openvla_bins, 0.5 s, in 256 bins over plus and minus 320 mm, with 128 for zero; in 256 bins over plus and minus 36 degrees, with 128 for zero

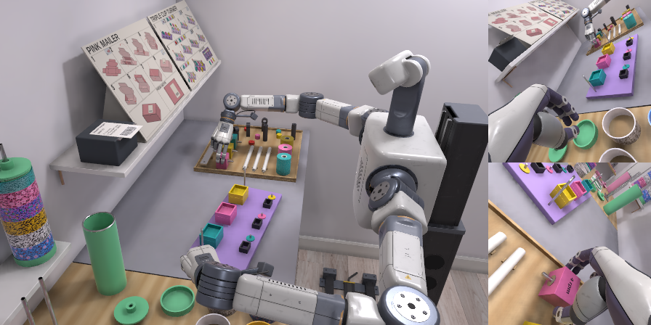R -89 -28 1653, -18 83 52, -18 49 -85, 64, tips 15 7 124, 24 86 126, 6 86 125, -10 40 66, -21 39 60. L -88 264 917, -13 65 75, 31 74 -60, 5, tips 15 -37 124, 24 -57 125, 6 -56 126, -10 -40 66, -22 -39 60. Base. Camera 861, 1 -87 -50

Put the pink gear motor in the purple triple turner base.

128 128 128 128 128 128 133 128 131 128 128 125 128 128 124 128 128 128 128 128 128 128 128 128 128 128 128 128 12 128 128 128 128 128 128 128 128 128 128 128 128 128 128 128 128 128 128
